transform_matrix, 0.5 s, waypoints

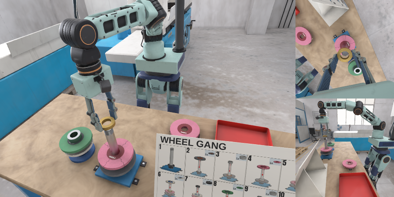R 678 63 274, 0 -1 -100, 97 -26 1, 55. Base. Camera 1015 385 662, -73 -34 -59, -36 93 -9
matrix: 0.256 0.967 0.004 0.678 0.967 -0.256 -0.006 0.063 -0.005 0.005 -1.000 0.274; gripper: 0.055
base: 0.000 0.000 0.000

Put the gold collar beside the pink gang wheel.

matrix: 0.254 0.967 0.002 0.625 0.967 -0.254 -0.005 0.140 -0.005 0.003 -1.000 0.254; gripper: 0.045
